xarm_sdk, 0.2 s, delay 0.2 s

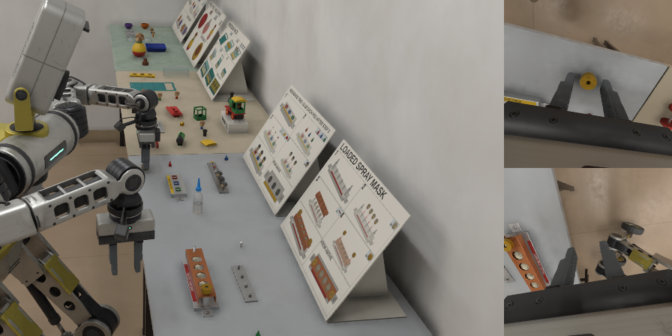R 389 -276 122, 0 0 -100, -88 -48 0, 36. L 197 439 26, 0 0 -100, -40 92 0, 40. Base. Camera 771 -1322 864, -12 90 -41, 98 16 7
right.set_servo_cartesian([389.2, -276.4, 122.1, 179.9, 0.0, -61.4])
right.set_gripper_position(279)
left.set_servo_cartesian([197.2, 439.2, 26.3, -180.0, -0.2, -156.7])
left.set_gripper_position(313)
base.move(0.0, 0.0, 0.0)

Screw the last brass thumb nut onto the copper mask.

right.set_servo_cartesian([389.1, -276.4, 121.7, 179.9, 0.0, -61.3])
left.set_servo_cartesian([197.2, 439.2, 18.3, -180.0, -0.1, -156.8])
left.set_gripper_position(308)
base.move(0.2, 0.0, 0.0)
